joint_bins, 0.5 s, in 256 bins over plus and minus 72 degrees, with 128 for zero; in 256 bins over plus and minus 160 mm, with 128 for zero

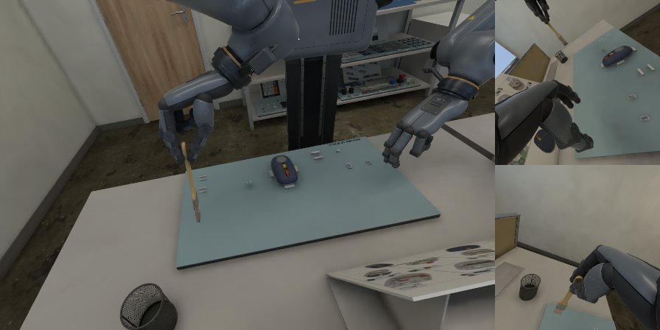R joints 97 64 -92 92 -122 106 -46, 610 -297 1042, 28 -24 -93, 2 -97 26, 0, tips 17 37 123, 24 53 125, 6 54 124, -13 42 56. L joints 87 86 -114 136 64 -20 17, 450 140 885, 0 0 -100, -49 87 0, 70, tips 17 -4 124, 28 -90 125, 6 -90 124, -13 -40 67. Torso joints 638. Base. Camera 914 -142 1259, -76 -14 -63, -7 99 -14

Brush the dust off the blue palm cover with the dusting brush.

156 130 99 162 158 127 161 0 128 128 128 128 128 128 128 128 128 128 128 128 128 128 128 128 128 128 128 186 128 128 128 128 128 128 128 128 128 128 128 128 128 128 128 128
